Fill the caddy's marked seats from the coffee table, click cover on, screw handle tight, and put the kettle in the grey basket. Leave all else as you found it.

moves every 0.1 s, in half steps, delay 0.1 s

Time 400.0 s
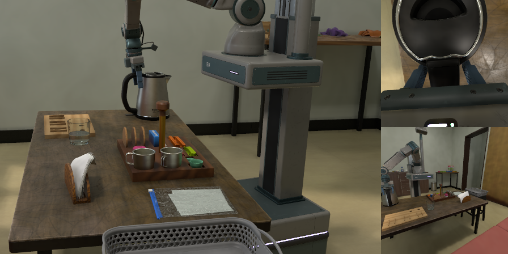C515 R449598768513599505534500406065e459484698

R500500500500500500466
hold
hold
hold
hold
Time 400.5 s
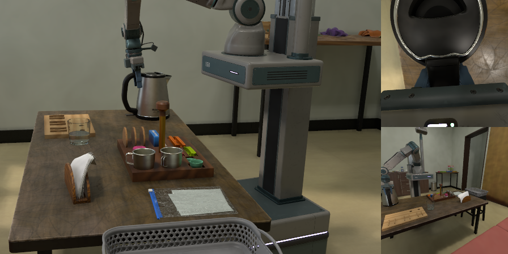C515 R449598767513599504534500406040e459484698

hold
R502486502
R502470502e505486489
R500450502e508476483
R500434500
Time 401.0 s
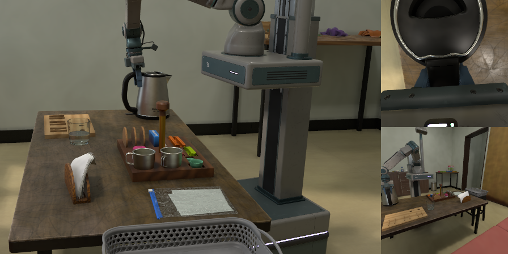C515 R449596768512599504534500406040e460482698

R500408500
R502394500
R502392502
R500402500
R500424502
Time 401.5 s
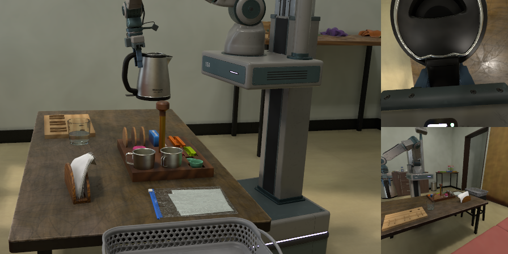C515 R449572768512599504533499406040e467467693

R500450500e508486485
R500476500e501500490
hold
R502494500
R502494500502500496500
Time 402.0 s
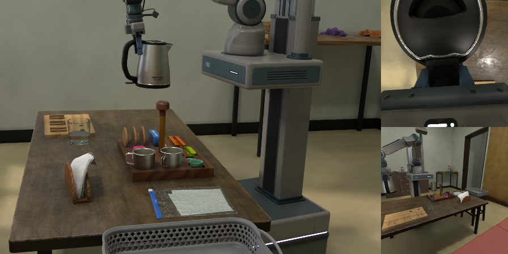C515 R449563768512599504533500406040e468464691

hold
R502494500501500494500 B500500505
B500500515
B500500527
R500492498 B500500539
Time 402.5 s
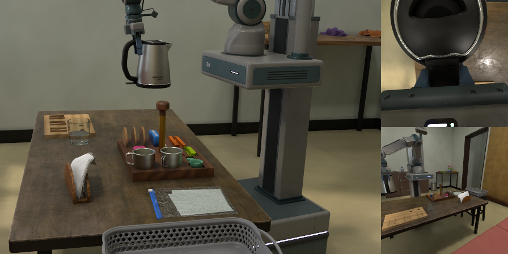C515 R448564765513599504536499407040e469465688

R500492496 B500500548
B500500556
B500500563
B500500570
B500500576
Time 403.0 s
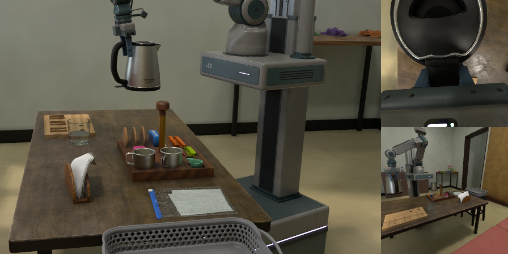C515 R439563744512599506551499414040e473465672

R502494498 B500500580
B500500582
B500500582
B500500582
B500500580
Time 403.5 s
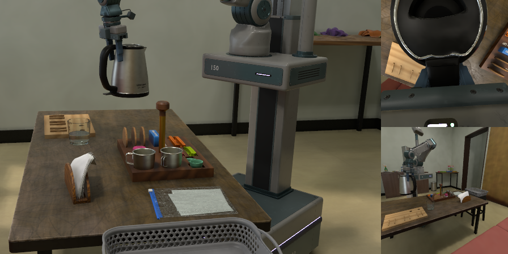C515 R434564706510599510573499432040e486465647

B500500576
B500500571
B500500564
R500492502 B500500557
B500500547
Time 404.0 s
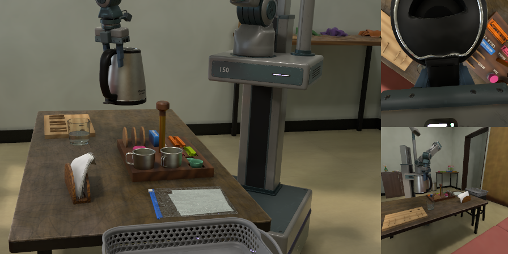C515 R439564669507599512590499456040e508465626

R500492504 B500500538
B500500527
B500500517
R500494504 B501500506
B508500502
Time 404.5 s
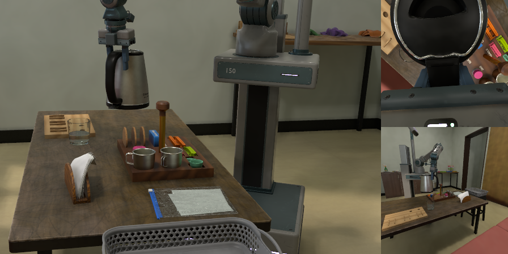C515 R444563655505599513594499466040e515465622

R500494502 B520500503
B533500506
B545500510
B555501512
B561501514
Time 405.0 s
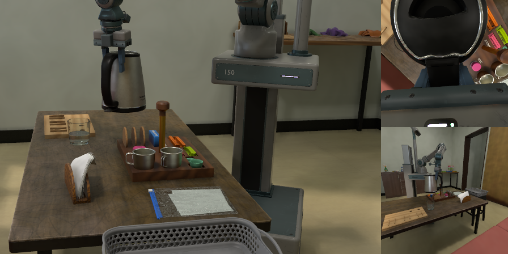C515 R441563639505599513595499468040e512465602

R502494498504500500500 B564501513
B565501512
B562501512
B556501511
B547500508
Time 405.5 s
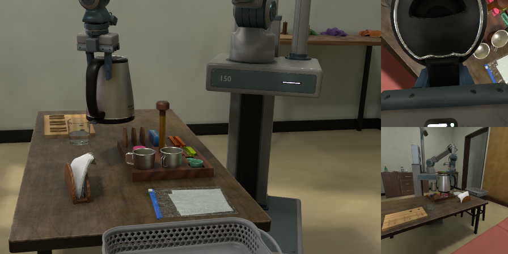C515 R437564603504599513596500473040e510465574

R500492504 B536500506
B524500505
hold
hold
hold
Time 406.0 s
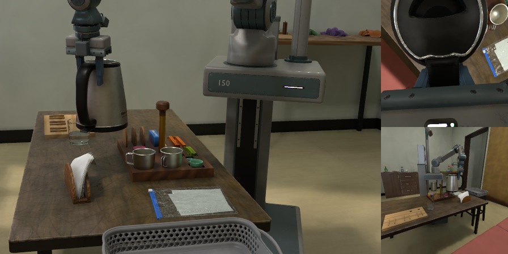C515 R435564583504599513597500475040e509465556

hold
hold
hold
hold
hold
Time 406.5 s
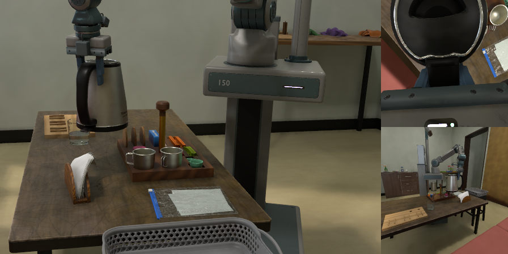C515 R435563584504599513597500475040e509465557

R510494485504492500500
R525492467504482500500
R545492435504468498500
R561492413502458498500
R572494398502448498500
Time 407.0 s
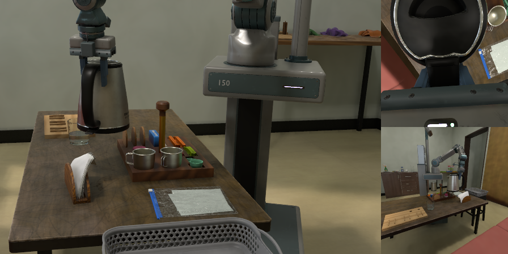C515 R441563574502599514600500492040e519462554

R577494393502446498500
R577494393504446498500
R575494391502446500500e577492490
R575492391502446500500e574496492
R577492389502446500500e568498493
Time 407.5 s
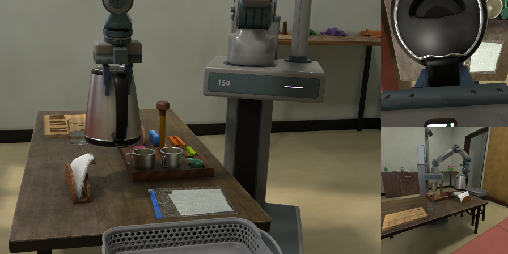C515 R461564545495599512591499541040e539458551

R575492391502446500500e560500496
R575494391502444502500e556504496
R575494391502444502500e550510495
R575494389502446502500e545514491
R575494391500446502500e539518490
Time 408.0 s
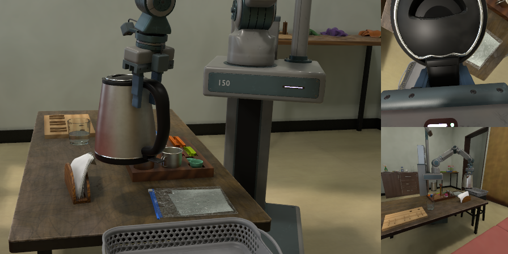C515 R479563519491599509563499578040e550459550

R575492391500446502500e535520490
R577492389500446502500e529524489
R575492391500446502500e523530486
R575494391500444502500e520538482
R573496394500446504500
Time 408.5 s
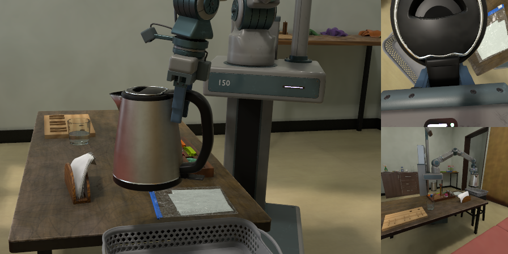C515 R498564489489599503517499599040e557465547

R566510402498452504500
R554528420498460502500
R533552450500474502500
R514566476500488504500
R501558494
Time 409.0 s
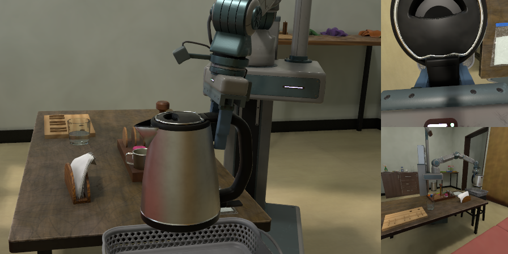C515 R514573465489599499475498597040e556482539

R498534498
R498510500
hold
hold
R498490502496500504500
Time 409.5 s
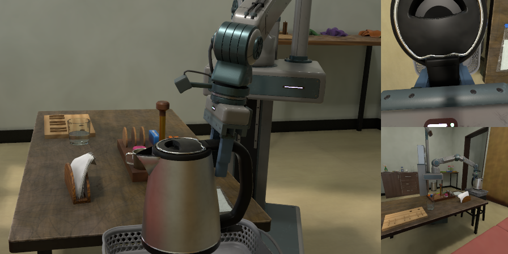C515 R514581465489599499475498597040e556486538

hold
R500492502497500506500
R500494500
hold
hold
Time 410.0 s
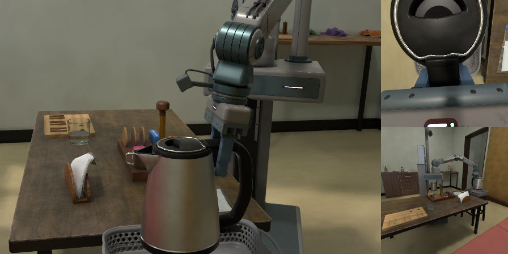C515 R515581465487599497475499597040e557485539

hold
hold
R498490502
hold
hold
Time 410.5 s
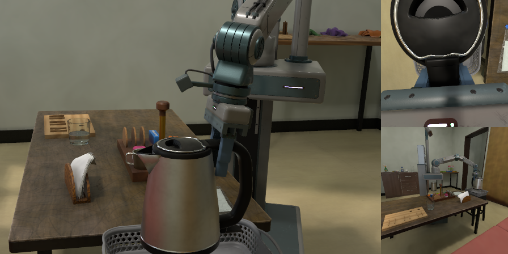C515 R514581465487599498475499597040e557485539

hold
R500504500
R500520500
R500544500498500504500
R498560500
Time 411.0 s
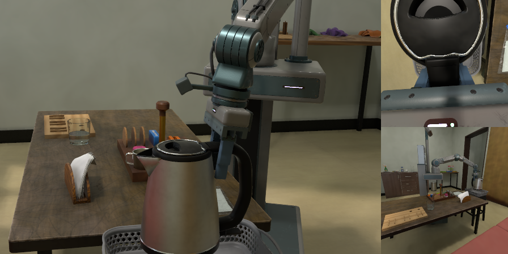C515 R514585465487599497475499597040e556488538

R498564500
R498558500
R500542500
R498528500
R498512500
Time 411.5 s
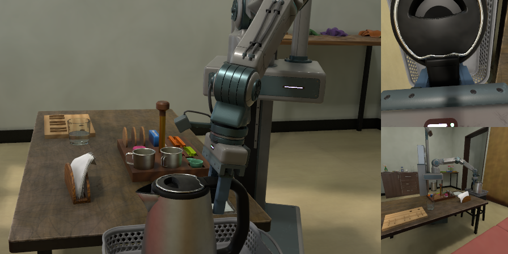C515 R514601465487599497475500597040e554499535

R500504502
hold
R500496502498500502500
hold
hold
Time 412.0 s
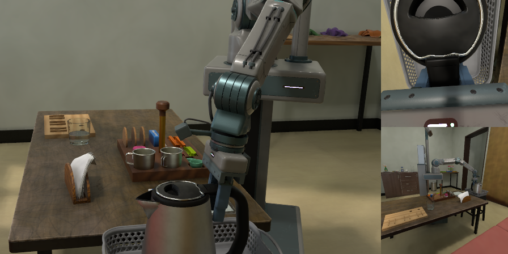C515 R514603465487599497475500597040e555499535

R498502500500500498523
hold
hold
hold
hold
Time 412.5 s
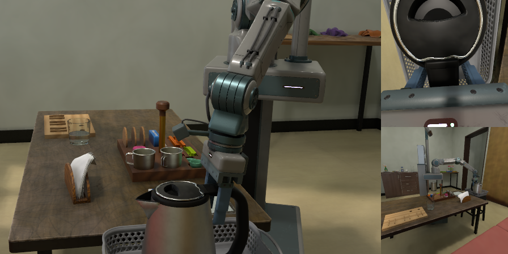C515 R514603465487599497475500597063e554500535

hold
hold
hold
R502500500
hold
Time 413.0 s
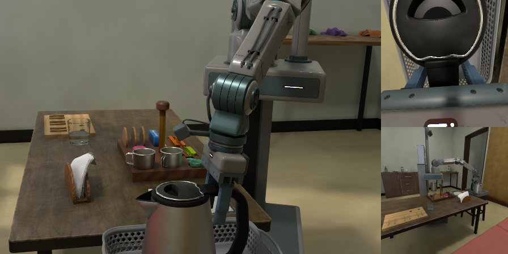C515 R514603465487599497475500597063e554500535

hold
hold
R500488500
R500472500
R500448500
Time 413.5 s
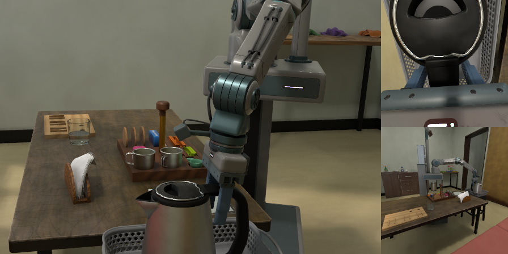C515 R514602465487599497475500597063e554498536

R500428500e515454510
R500418500
R500416500
R500416500
R500422502
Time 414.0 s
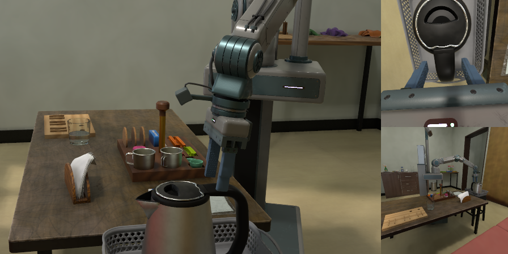C515 R514585465487599497475500597063e557487538

R500440500
R498462500
R500482500
hold
hold
